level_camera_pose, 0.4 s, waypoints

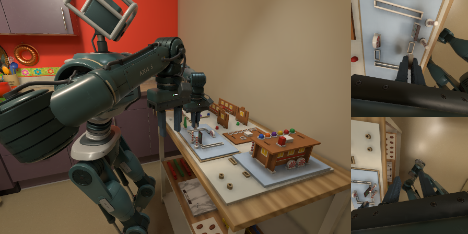R -16 224 450, 0 100 0, -78 0 -63, 40. L 90 348 752, 0 100 1, -95 0 -32, 8. Base. Camera 446, 0 38 92, 100 0 0
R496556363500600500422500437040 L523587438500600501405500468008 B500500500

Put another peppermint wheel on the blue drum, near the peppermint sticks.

L523596436500600500405500468005
